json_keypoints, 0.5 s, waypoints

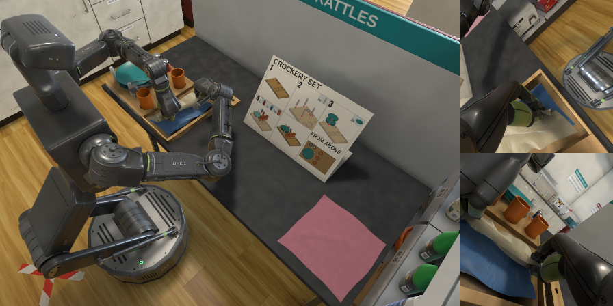R 519 31 849, 12 34 -93, 3 94 35, 0, tips 15 36 125, 25 50 126, 6 49 126, -10 43 56, -22 41 51. L 336 32 849, -3 36 -93, 2 93 36, 0, tips 14 -38 126, 25 -49 125, 7 -51 126, -10 -43 56, -22 -42 51. Base. Camera 18 -760 1753, 37 44 -82, 76 -65 0
{"right": {"points": [505.3, -10.6, 960.6, 518.9, 21.4, 845.3, 519.5, 40.1, 852.3], "thumb": [14.5, 35.5, 125.2], "index": [24.6, 50.4, 125.6], "middle": [6.4, 49.0, 126.3], "ring": [-10.0, 42.9, 55.9], "little": [-21.8, 41.5, 50.6]}, "left": {"points": [340.0, -11.6, 960.8, 336.0, 41.0, 852.5, 335.7, 22.3, 845.3], "thumb": [13.9, -38.2, 125.6], "index": [24.7, -48.5, 125.2], "middle": [6.7, -51.3, 126.1], "ring": [-9.7, -42.7, 55.8], "little": [-21.8, -41.8, 51.0]}, "base": [0.0, 0.0, 0.000]}

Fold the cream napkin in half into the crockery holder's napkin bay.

{"right": {"points": [505.3, -28.7, 949.6, 519.7, 11.1, 836.8, 520.2, 29.3, 845.1], "thumb": [15.9, 49.9, 120.6], "index": [22.0, 42.8, 122.6], "middle": [6.0, 42.1, 122.8], "ring": [-10.2, 43.2, 55.7], "little": [-21.4, 41.5, 50.5]}, "left": {"points": [340.5, -29.8, 950.4, 337.2, 30.4, 846.2, 336.9, 12.2, 837.6], "thumb": [16.3, -53.6, 120.8], "index": [22.0, -41.6, 122.6], "middle": [5.9, -44.9, 122.8], "ring": [-9.8, -43.0, 55.6], "little": [-21.5, -41.7, 51.0]}, "base": [0.0, -0.2, 0.000]}
